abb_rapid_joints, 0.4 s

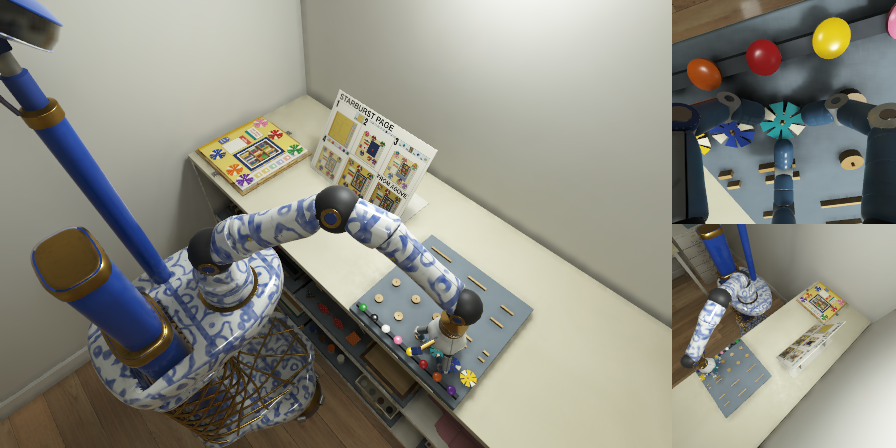R joints 42 55 -31 72 29 60 -121, 353 -495 30, 0 0 -100, 71 71 0, 34, tips 0 -26 132, 21 12 133, -21 12 133. Torso joints 489. Base. Camera -65 -560 983, 42 45 -79, 73 -69 0
MoveAbsJ [42.2,55.1,-30.6,72.4,28.6,59.8,-121.0], vmax, fine, tool0;
g_MoveTo 34.0;
Set_thumb [0.0,-26.1,132.5];
Set_index [21.2,12.1,132.6];
Set_middle [-21.4,11.9,132.6];
Set_torso [488.5];
Set_base [0.0,0.0,0.0];

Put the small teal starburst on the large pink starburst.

MoveAbsJ [42.1,54.7,-30.6,72.3,28.4,60.2,-120.9], vmax, fine, tool0;
g_MoveTo 30.3;
Set_thumb [0.0,-25.4,132.0];
Set_index [18.9,11.5,131.4];
Set_middle [-18.8,11.3,131.2];
